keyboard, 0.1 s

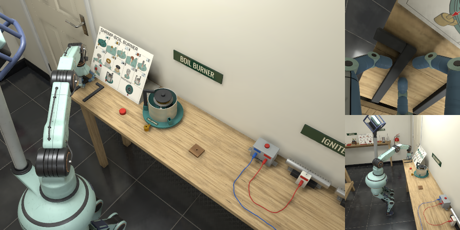R -526 1324 1372, -1 100 0, 79 1 -61, 37, tips 0 -27 133, 23 13 133, -23 14 132. Base. Camera 1330, 0 76 64, 100 0 0

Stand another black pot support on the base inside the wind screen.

> f2
